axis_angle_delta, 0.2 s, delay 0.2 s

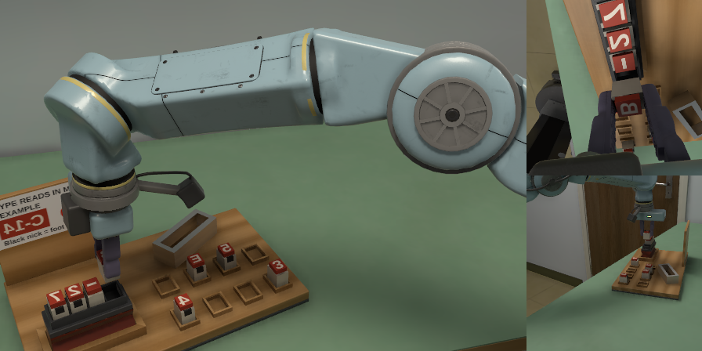R 770 -105 930, 6 6 -100, 62 -79 -1, 24. Base. Camera 519 396 1397, 13 -83 -55, -99 -15 0

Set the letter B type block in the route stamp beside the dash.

position: 0.1 -0.1 -0.3; rotation: 0.26 -0.96 -0.05 0.1; gripper: 1.8
base: 0.0 0.0 0.0
